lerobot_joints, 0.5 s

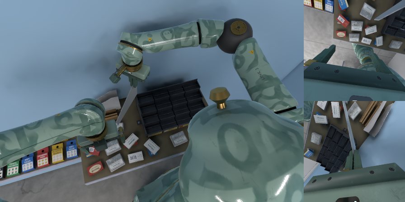R joints 109 10 -108 82 -102 92 -87, 485 -16 243, 4 0 -100, 79 61 3, 2. L joints 117 45 -113 134 127 -90 101, 308 170 232, -5 0 -100, -15 -99 0, 110. Torso joints 445. Base. Camera 82 127 869, 42 -24 -87, -45 -89 3
{"right_j1.pos": 108.8, "right_j2.pos": 9.8, "right_j3.pos": -107.9, "right_j4.pos": 81.6, "right_j5.pos": -101.6, "right_j6.pos": 92.0, "right_j7.pos": -86.9, "right_grip.pos": 2, "left_j1.pos": 116.6, "left_j2.pos": 45.3, "left_j3.pos": -112.6, "left_j4.pos": 134.2, "left_j5.pos": 127.5, "left_j6.pos": -89.8, "left_j7.pos": 101.4, "left_grip.pos": 100, "t1.pos": 444.9, "forward.pos": 0.0, "left.pos": 0.0, "turn_left.pos": 0.0}

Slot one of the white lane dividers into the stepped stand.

{"right_j1.pos": 110.1, "right_j2.pos": 23.0, "right_j3.pos": -113.1, "right_j4.pos": 94.7, "right_j5.pos": -102.3, "right_j6.pos": 86.0, "right_j7.pos": -128.1, "right_grip.pos": 0, "left_j1.pos": 116.6, "left_j2.pos": 45.3, "left_j3.pos": -112.6, "left_j4.pos": 134.2, "left_j5.pos": 127.5, "left_j6.pos": -89.8, "left_j7.pos": 101.4, "left_grip.pos": 100, "t1.pos": 444.8, "forward.pos": 0.2, "left.pos": -0.1, "turn_left.pos": 0.0}
